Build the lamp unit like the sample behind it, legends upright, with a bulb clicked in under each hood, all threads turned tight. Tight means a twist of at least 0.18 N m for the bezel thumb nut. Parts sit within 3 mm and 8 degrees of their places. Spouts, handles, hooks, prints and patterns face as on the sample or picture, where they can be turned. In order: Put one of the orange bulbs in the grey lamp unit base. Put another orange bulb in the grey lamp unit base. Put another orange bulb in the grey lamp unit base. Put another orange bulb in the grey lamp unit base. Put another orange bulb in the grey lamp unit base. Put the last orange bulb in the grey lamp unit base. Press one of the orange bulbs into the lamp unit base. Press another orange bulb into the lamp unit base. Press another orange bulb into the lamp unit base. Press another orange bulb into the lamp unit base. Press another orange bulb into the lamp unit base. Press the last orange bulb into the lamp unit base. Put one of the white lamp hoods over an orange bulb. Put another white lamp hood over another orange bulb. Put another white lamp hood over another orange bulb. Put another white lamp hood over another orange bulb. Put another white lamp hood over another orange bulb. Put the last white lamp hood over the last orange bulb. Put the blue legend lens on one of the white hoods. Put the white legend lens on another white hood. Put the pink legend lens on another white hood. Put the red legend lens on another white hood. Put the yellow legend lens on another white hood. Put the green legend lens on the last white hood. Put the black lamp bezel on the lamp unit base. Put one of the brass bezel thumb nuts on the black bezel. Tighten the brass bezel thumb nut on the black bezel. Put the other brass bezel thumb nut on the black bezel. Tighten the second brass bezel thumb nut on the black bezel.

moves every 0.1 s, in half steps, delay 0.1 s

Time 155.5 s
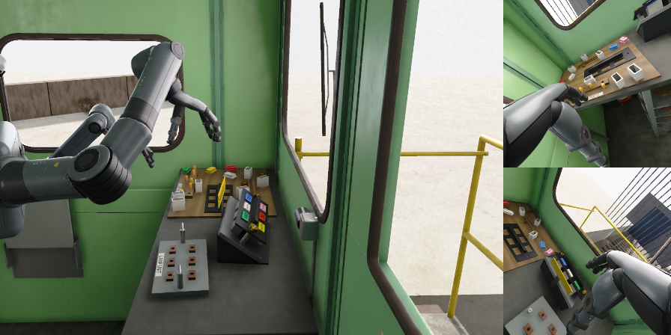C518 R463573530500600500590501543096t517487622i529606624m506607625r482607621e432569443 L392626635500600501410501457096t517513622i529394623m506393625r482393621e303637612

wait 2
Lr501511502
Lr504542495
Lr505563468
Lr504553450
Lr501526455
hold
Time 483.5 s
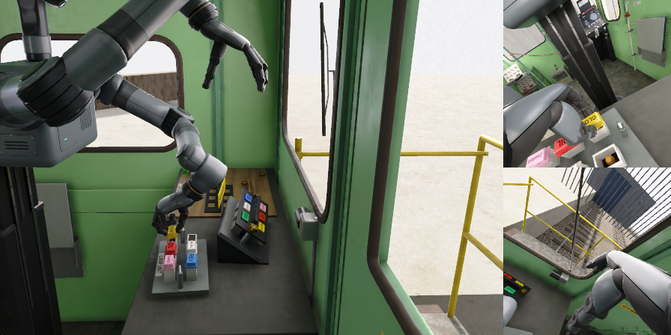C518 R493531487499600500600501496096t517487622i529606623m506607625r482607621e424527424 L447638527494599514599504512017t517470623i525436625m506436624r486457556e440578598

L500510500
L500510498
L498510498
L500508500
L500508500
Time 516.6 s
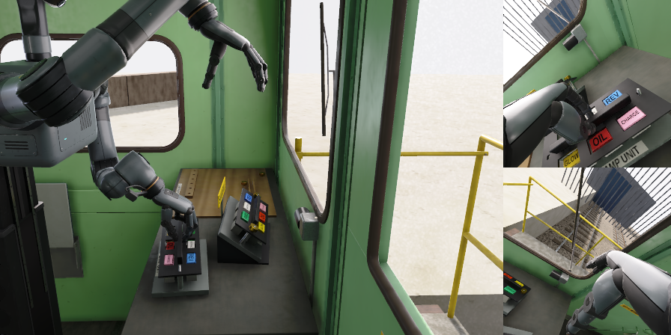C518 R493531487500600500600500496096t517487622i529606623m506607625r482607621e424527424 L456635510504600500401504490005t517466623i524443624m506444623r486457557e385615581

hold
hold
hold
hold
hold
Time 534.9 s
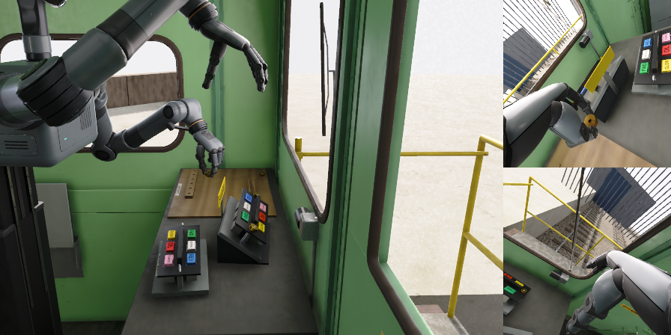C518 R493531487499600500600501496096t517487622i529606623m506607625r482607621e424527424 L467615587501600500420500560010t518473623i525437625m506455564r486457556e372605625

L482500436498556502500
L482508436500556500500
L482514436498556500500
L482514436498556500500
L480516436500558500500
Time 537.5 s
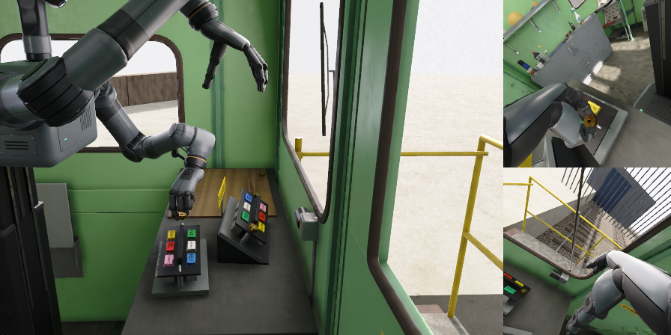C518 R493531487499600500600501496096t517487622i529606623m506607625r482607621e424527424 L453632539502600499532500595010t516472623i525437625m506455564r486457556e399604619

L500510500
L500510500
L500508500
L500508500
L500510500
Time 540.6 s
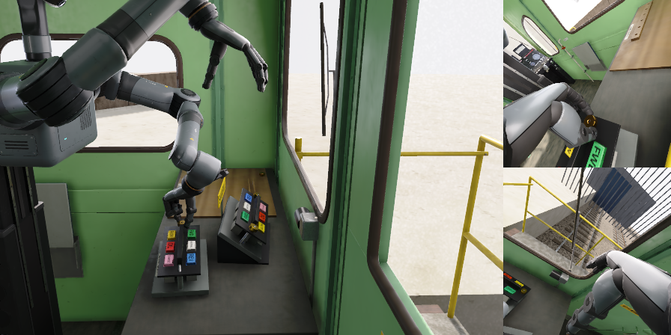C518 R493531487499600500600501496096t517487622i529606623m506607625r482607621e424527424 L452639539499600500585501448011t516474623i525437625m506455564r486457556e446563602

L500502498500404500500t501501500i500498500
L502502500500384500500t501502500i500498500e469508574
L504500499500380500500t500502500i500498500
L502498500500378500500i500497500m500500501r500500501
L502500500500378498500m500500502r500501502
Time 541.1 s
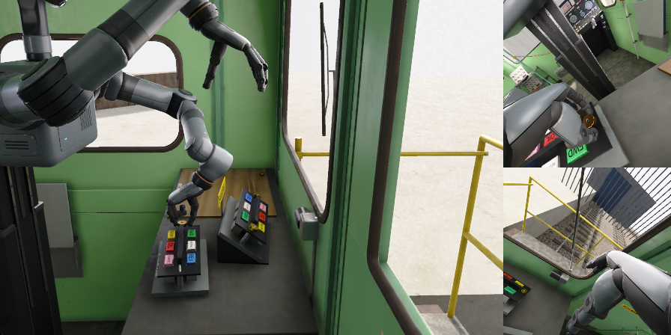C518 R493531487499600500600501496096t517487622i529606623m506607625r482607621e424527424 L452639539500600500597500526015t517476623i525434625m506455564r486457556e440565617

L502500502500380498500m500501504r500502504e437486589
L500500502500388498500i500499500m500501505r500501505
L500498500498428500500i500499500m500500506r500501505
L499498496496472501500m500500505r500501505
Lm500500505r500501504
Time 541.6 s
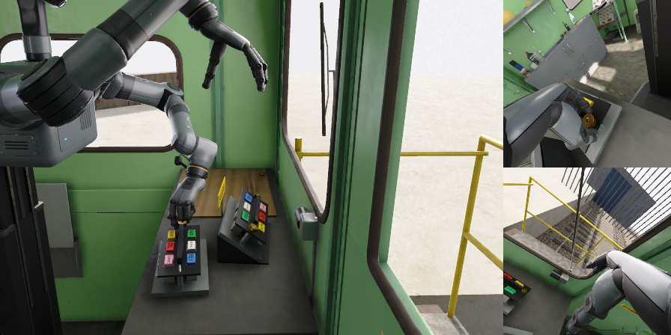C518 R493531487499600500600501496096t517487622i529606623m506607625r482607621e424527424 L453639540500600501533500594017t517477623i526431625m506456569r487459561e426563636

L500500498r500501503
Lt500498500i500502500m500500503r500500503
Lt500496500i500505500m500500501
L500500502500506498500t500496500r500500501
L500500500500524500500t500496500
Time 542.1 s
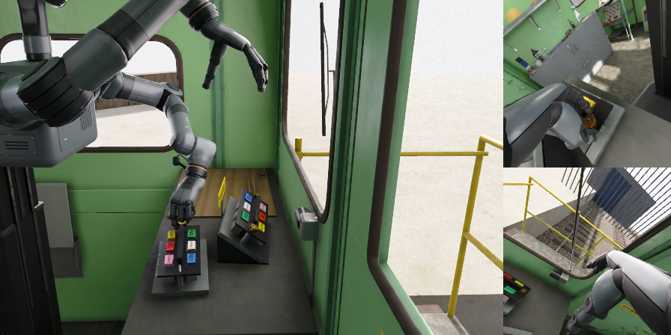C518 R493531487499600500600501496096t517487622i529606623m506607625r482607621e424527424 L453639539500600500531500595014t517475623i525433625m506456575r487460567e425563637

L500500498500546500500t500494499i499507498
L499500496500574500500t501483495i498518493m500500497r500500497
L499500496500598500500t503474491i498525489
L498498498500608502500t503473490i498526488m500500497r500500497
L498498498500610500500t504472489i498527487m500500497r500500497e555498414
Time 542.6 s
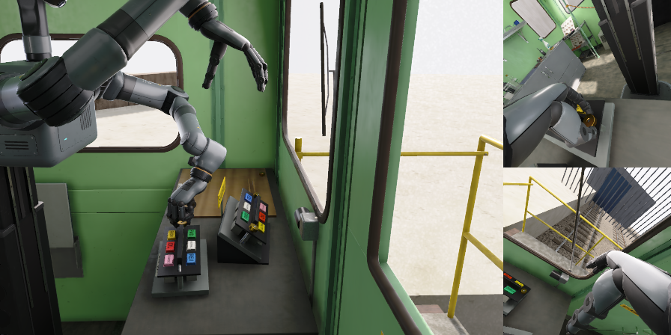C518 R493531487499600500600501496096t517487622i529606623m506607625r482607621e424527424 L453639539500600499581500559008t516471623i525437624m506456572r487460564e436565623

L496498499502610500500t505470488i498529486m500500497r500500497
L496496499502610500500t506471488m500500497r500500497
L496498499502610500500t506474490i498525489m500500497r500500497
L496498499500602500500t506478492i498521491m500500497e526488435
L496496499502566500500t505482494i498518493m500500497r500499497
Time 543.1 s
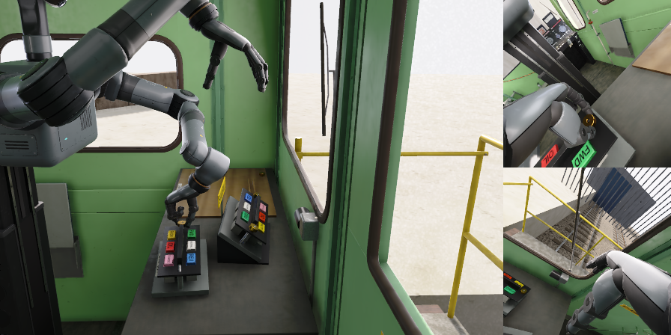C518 R493531487499600500600501496096t517487622i529606623m506607625r482607621e424527424 L452639539500600499596500473007t515471623i525437624m506456568r487460560e444564606

L496496501502526500500t504485496i499515495m500500497
Lt503486496i499513495m500500497
L498498500t503487497i499512496m500499498r500499499
Lt502490497i499509497
L498498500500496500500t501497499i500503499m500500501
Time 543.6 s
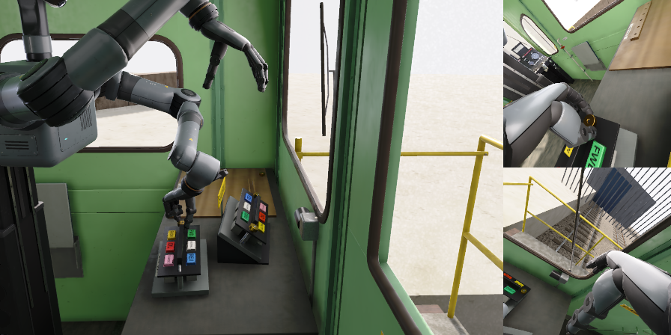C518 R493531487499600500600501496096t517487622i529606623m506607625r482607621e424527424 L452639539500600500584500446009t516472623i525437624m506455564r487458557e446563601

L500498500500484500500t499500500i500499500r500501501
L500498498500444500500t500501500i500499500
L500498498500404498500t500501500i500498500
L502500500500384500500t501502500i500498500e470506576
L504500501500380500500t501503500i500498500
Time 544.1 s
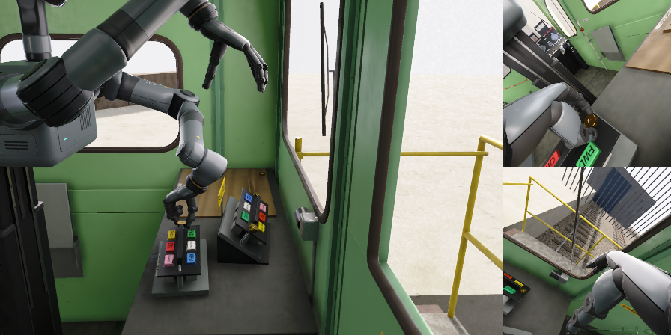C518 R493531487499600500600501496096t517487622i529606623m506607625r482607621e424527424 L452639539500600500600500493013t516475623i525434624m506455565r487459558e442565612

L504500501500380500500m500500501
L502502502500380500500m500501505r500501504
L502502502500378500500i500499500m500500506r500501506e437488589
L502500502500386498500i500498500m500500506
L500498502498430498500m500500505r500500505
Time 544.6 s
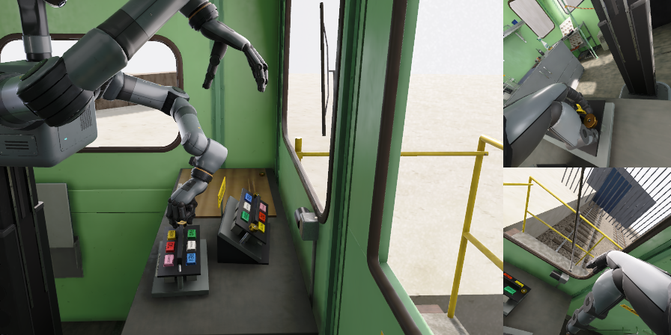C518 R493531487499600500600501496096t517487622i529606623m506607625r482607621e424527424 L453639539500600501550499586016t517477623i525432625m506456570r487460562e428563634

L498498498496474501500m500500504
L500500498498496500500
Lr500500501
Lm500500501
hold
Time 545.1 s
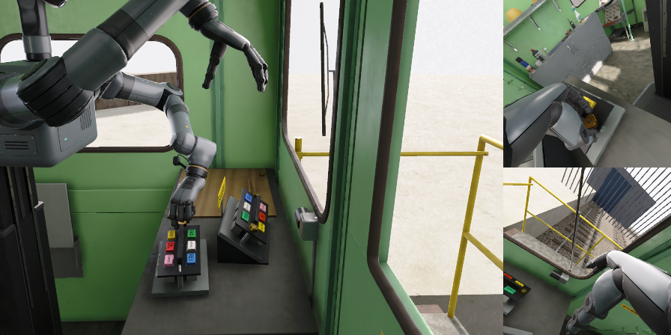C518 R493531487499600500600501496096t517487622i529606623m506607625r482607621e424527424 L453639539500600500531500595017t517477623i526430625m506456574r487460566e426563636

L498502502
hold
L500502502
hold
hold
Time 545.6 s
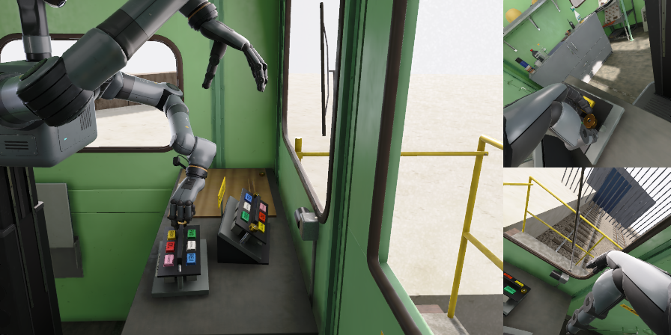C518 R493531487499600500600501496096t517487622i529606623m506607625r482607621e424527424 L453639540500600500532501595017t517477623i526430625m506456575r487460566e426563637

hold
L500500498
L499500496
hold
hold
hold
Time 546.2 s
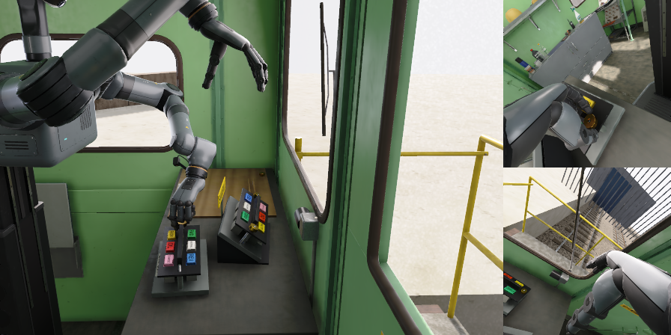C518 R493531487499600500600501496096t517487622i529606623m506607625r482607621e424527424 L453639539500600500532501595017t517477623i526430625m506456575r487460566e426563636

hold
Lt500498500i500501500
L500500500502504500500t500496500i500504500
L500498500500522500500
L500498498500546500500t500496500i500504500
L497500496500576500500i500503499
L497500496500598500500t502481495i499518494m500500498r500499498
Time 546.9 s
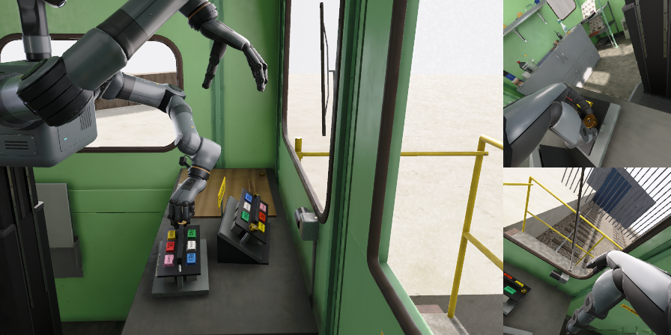C518 R493531487500600500600500496096t517487622i529606623m506607625r482607621e424527424 L453639539500600500560500580011t517474623i525435624m506456575r487460566e431564630

L497498496500608500500t504464485i497533483m500500497r500500497e558502420
L498498498500608502500t506456476i496540475
L498496498500610502500t507459479i497537478m500500497r500500497
L497496496500610500500t509462482i497536480m500500497r500500497
L495496497500610498500t511468486i497532484m500500497e533486426
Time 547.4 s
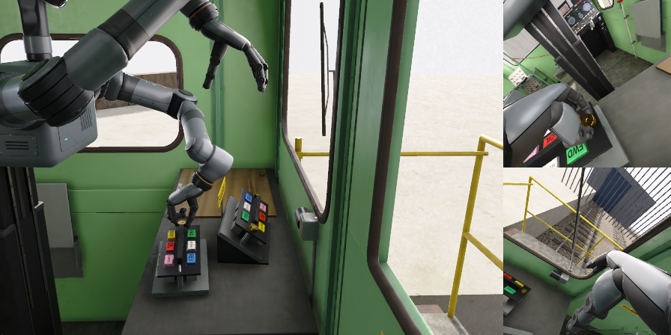C518 R493531487499600500600501496096t517487622i529606623m506607625r482607621e424527424 L452640539499600500600501493005t511469622i525438624m506456571r487460562e443565610

L495496497500602498500t511473490i498526488m500500497r500500497
L497496496502564500500t511480493i499520492m500500497
L497496496502524500500t509487497i499513496m500500497r500499497
Lt506491498i499510497m500500497
Lt504493499i499507498m500500497r500499498
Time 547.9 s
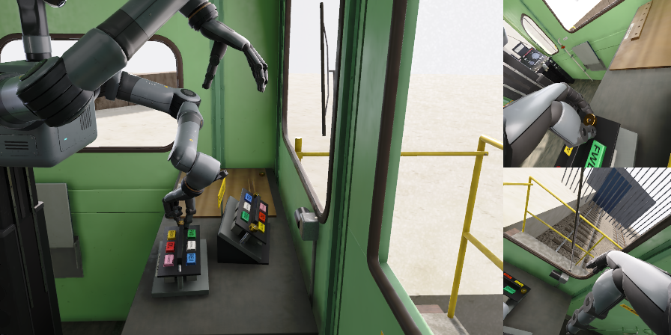C518 R493531487499600500600501496096t517487622i529606623m506607625r482607621e424527424 L452639539499600500584501446008t516471623i525436625m506456567r487459559e446563601

Lt503495499i499505498r500499499
Lt503495499m500499499
L502498498t502493498i499508498r500499500
Lt502489497i499512496
Lt502482494i498520493
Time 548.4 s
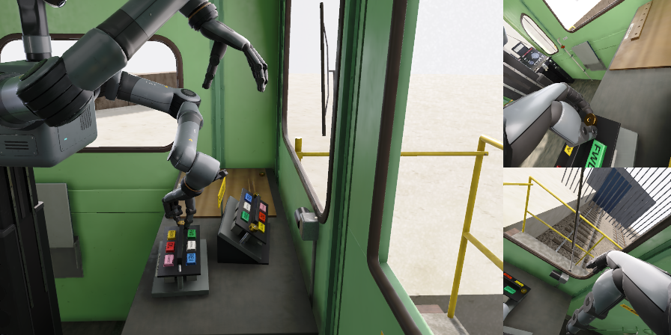C518 R493531487499600500600501496096t517487622i529606623m506607625r482607621e424527424 L452639539500600500585500447009t518471623i525435625m506455564r487458557e446563601

Lt503479493i498523491
L500496498t503478493i498524491
Li498523491m500500499r500500499
L500496498500498500500t502489497i499512496
L500498498500494500500t501500500i500500499m500500501r500500501
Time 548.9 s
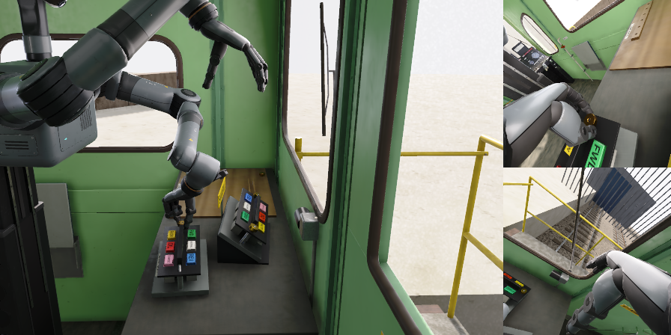C518 R493531487499600500600501496096t517487622i529606623m506607625r482607621e424527424 L452639539500600500585500447008t517470623i525436625m506455564r486457557e446563601

L500498498500468500500t500501500i500499500m500500501r500500501
L502498498500424498500t500502500i500499500
L502498498500392498500t500502500i500499500e475506569
L502500500500382500500t500503500i500499500
L502500502498380500500
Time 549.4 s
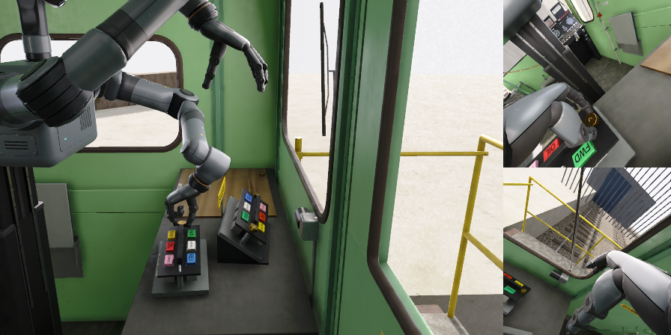C518 R493531487499600500600501496096t517487622i529606623m506607625r482607621e424527424 L452639538501600501599499515013t516474623i525433625m506455564r486458558e442565613

L503502504498380500500i500499500e446500594
L503502504500378500500t500502500i500499500m500501504r500501503
L500500502500378500500i500499500m500501507r500501505
L498498500498408500500i500499500m500501507r500501505
L498498500498454500500t500501500m500500506r500501505
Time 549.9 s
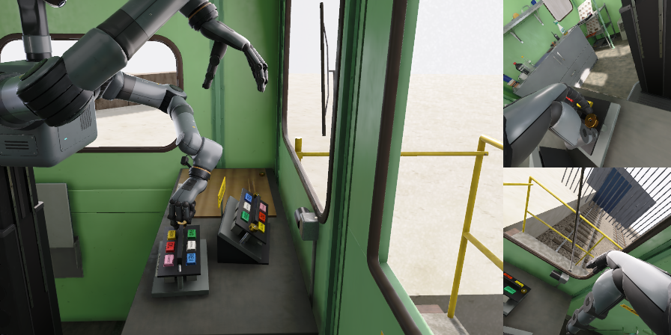C518 R493531487499600500600501496096t517487622i529606623m506607625r482607621e424527424 L453639539499600501537500593015t516476623i525431625m506456571r487459562e427564635

Lm500500504r500501504e493494509
Lr500501503
hold
Lt500496500i499505500m500500501r500500501
hold
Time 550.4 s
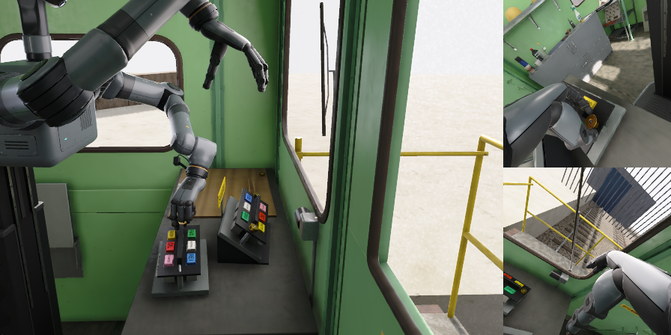C518 R493531487499600500600501496096t517487622i529606623m506607625r482607621e424527424 L453639539499600500531500595016t516476623i526431625m506456574r487460566e426563636

L498500500500514498500
L498500498500534500500t501496499i500504498
L499500496500560500500t502485496i499514495m500500497r500500498
L499500496500588500500t503476492i498522491r500500497
L497498496500604500500t504468487i498529486m500500497
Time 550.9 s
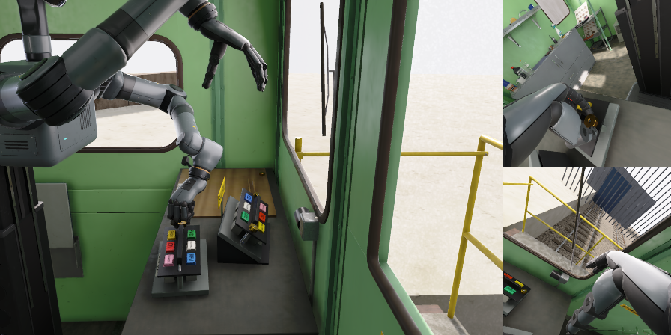C518 R493531487499600500600500496096t517487622i529606623m506607625r482607621e424527424 L453639539500600500560500580009t517473623i525437624m506456574r487460565e430564632

L497498496500610502500t505463483i497534481m500500497r500500497e555502416
L498498498500610500500t506463483m500500497r500500497
L497498496500610500500t507464484i497533482m500500497
L499496496500610500500t508469488i497530486m500500497r500500497e536490421
L499496496500610500500t509474491i498525489m500500497
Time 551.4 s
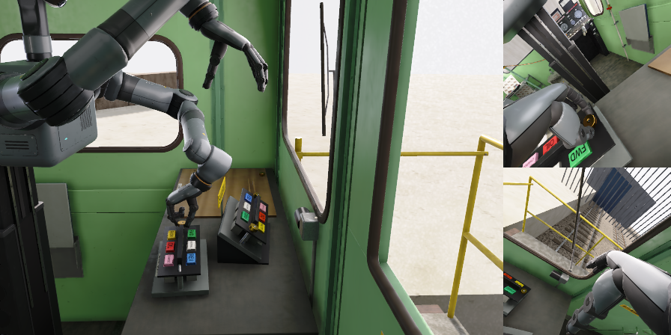C518 R493531487499600500600501496096t517487622i529606623m506607625r482607621e424527424 L452639539500600500600500493006t512470622i525438624m506456569r487460561e442565612

L497496496500586500500t508480494i498520492m500500497r500499497
L497498496502544500500t507487497i499515495m500500497
L500498498t505491498i499511497m500500497r500499498
Lt503494499i499508498m500499498r500499498
Lt502496499i499506498
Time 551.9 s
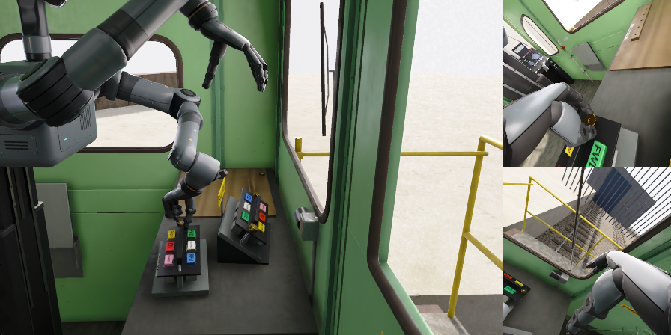C518 R493531487499600500600501496096t517487622i529606623m506607625r482607621e424527424 L452639539499600500584501446009t516471623i525436625m506456564r487458558e446563601

L502500498500498498500t501497500i500503499r500499500
L502500498500494498500t500499500i500501500m500501501r500501501
L502500498500466500500t500501500i500500499m500501501
L502500498500422500500t500502500i500499500e487504543
L502500500500390500500t500503500
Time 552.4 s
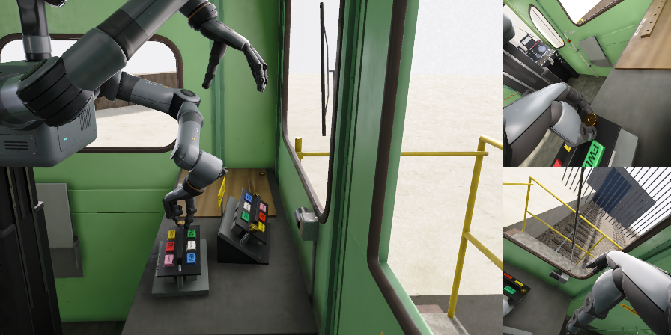C518 R493531487499600500600501496096t517487622i529606623m506607625r482607621e424527424 L452639538500600500593500462011t516472623i525434625m506456565r487459557e446564602

L504500499500380500500t500503500i500499500
L502500502500378500500t500503500i500498500e456502590
L502500502500378500500
L502500502500378498500t500502500m500500503r500500503
L501502504500380498500m500500506r500501505
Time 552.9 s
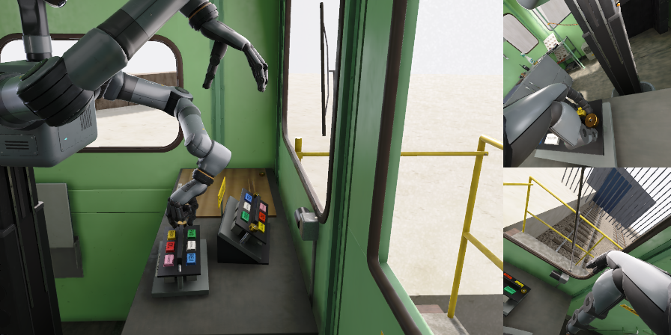C518 R493531487499600500600501496096t517487622i529606623m506607625r482607621e424527424 L453639539500600501568499573016t516476623i526431625m506456565r487459558e433564628

L500498502498406500500t501501500m500500506r500501506e448486565
L498498500496454501500m500500506r500501506
Lm500500505r500500504
L500502498500498500500
Lr500500501
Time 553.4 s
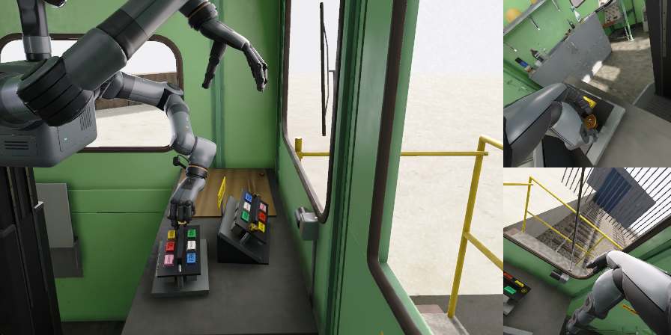C518 R493531487499600500600501496096t517487622i529606623m506607625r482607621e424527424 L453639539500600500531500595017t517477623i526431625m506456574r487460566e426562636

Lr500500501
hold
hold
hold
L500502502
hold
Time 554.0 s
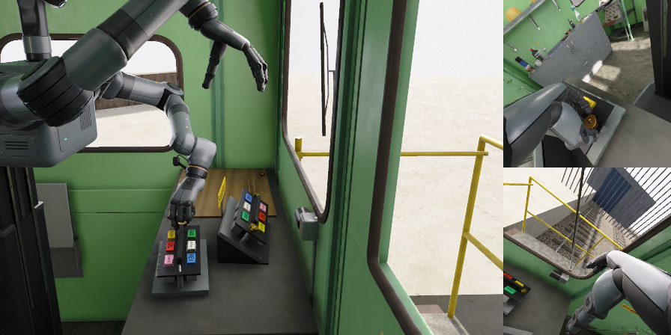C518 R493531487499600500600501496096t517487622i529606623m506607625r482607621e424527424 L453639539500600500531500595017t517477623i526431625m506456575r487460567e426563636

hold
hold
Lt500496500i500505500
L500500500500504500500
L500500498500524500500t500496500
L500500498500546500500i500504499
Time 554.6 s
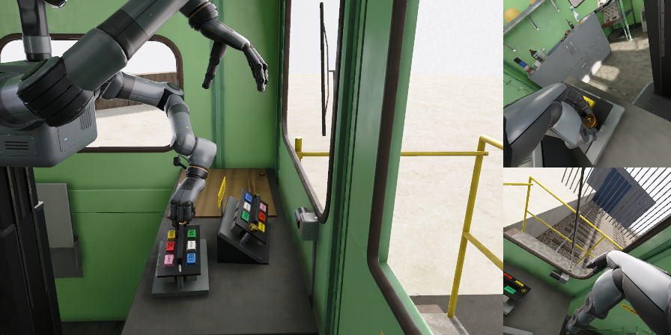C518 R493531487499600500600501496096t517487622i529606623m506607625r482607621e424527424 L453639539500600500534500594012t517475623i525435625m506456575r487460567e426563636

L498500498500576500500t501486497i499515495m500500498r500500498
L498498498500598500500t502479493i498521491m500500497r500500497
L497498496500606500500t502478493i498522491
L498498498500608500500i498522491m500500497r500500497e553498414
L498496498500610500500t503476492i498524490m500500497r500500497
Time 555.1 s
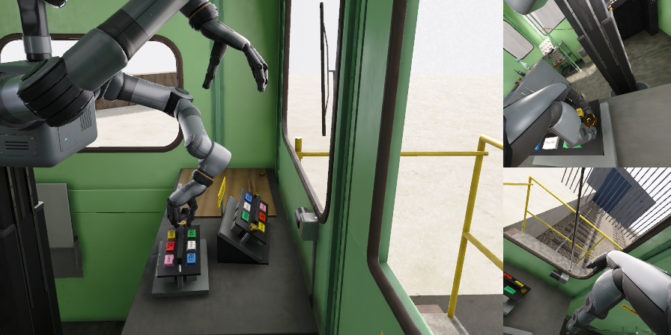C518 R493531487499600500600501496096t517487622i529606623m506607625r482607621e424527424 L452639539500600500595500533008t516472623i525437624m506456571r487460564e439565618

L498496498500610500500t504475491i498525489m500500497
L498496498502610500500t504478493i498522491m500500497r500500497
L498496500502602500500t504482495i498518493m500500497e526486435
L500496498502564500500t505486496i499515495m500500497r500500497
L500498498t504490497i499512496m500500497r500499497
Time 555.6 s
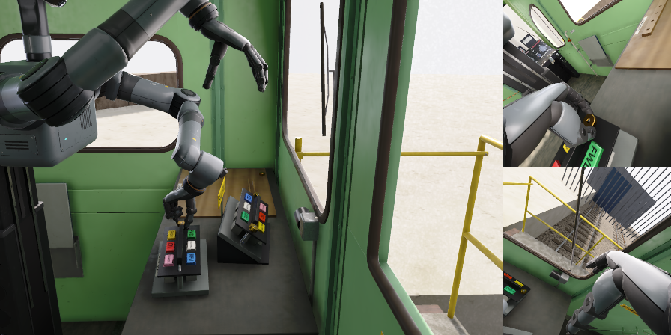C518 R493531487499600500600501496096t517487622i529606623m506607625r482607621e424527424 L452639539499600500586501448008t516471623i525437625m506456567r487460559e446563601

L500498500500504498500t503493498i499509497m500500497
Lt502495499i500507498m500499498r500499499
Lt502494499i499508498r500498499
Lt502489497i499512496
Lt502488497i499513496
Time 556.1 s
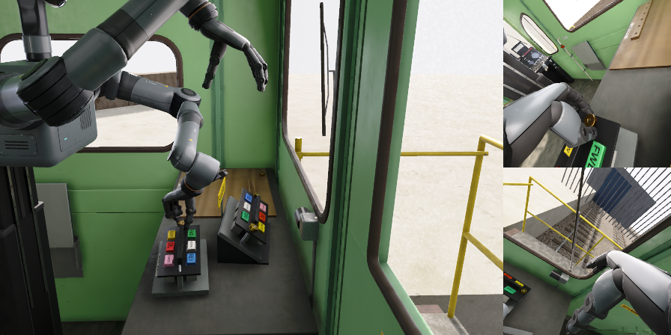C518 R493531487499600500600501496096t517487622i529606623m506607625r482607621e424527424 L452639539500600500585500447010t517472623i525436625m506455564r487458557e447563601

L500498500500498500500t501494499i499507498
L500498500500494500500t500501500i500499500r500501501
L502498498500468500500t500502500
L502498498500424500500t500502500i500498500
L502500498500392500500t500503500i500499500e474508567
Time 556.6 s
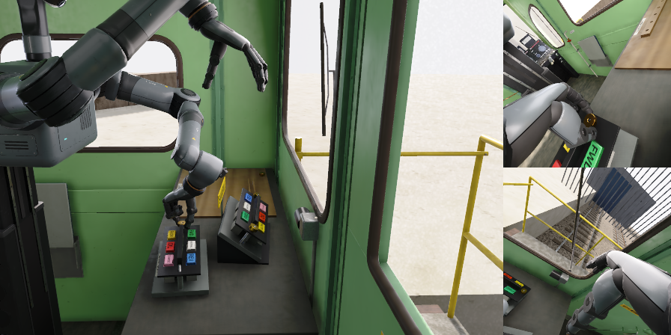C518 R493531487499600500600501496096t517487622i529606623m506607625r482607621e424527424 L452639539500600500593500462012t516473623i525434625m506455564r487458557e446563602

L502502500500380500500t500503500i500498500
L502500502500378500500
L502500502500378500500i500497500m500500501e448496593
L502500502500378500500t501501500m500501505r500501505
L500502502500380498500m500502507
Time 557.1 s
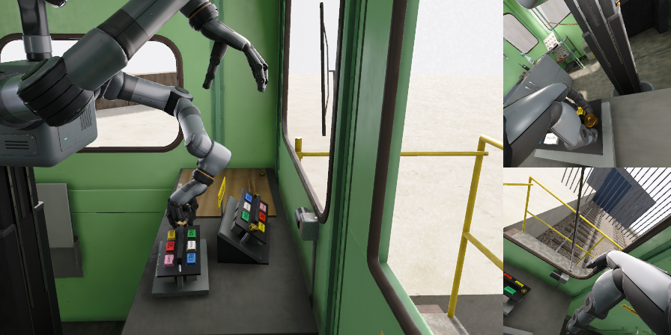C518 R493531487499600500600501496096t517487622i529606623m506607625r482607621e424527424 L453639539500600501576499566016t516476623i526431625m506455564r487458557e436564623

L498500500498406498500m500501507r500501505
L498498498496454501500m500500506r500501505
Lm500499504
Lr500500503
L500502500
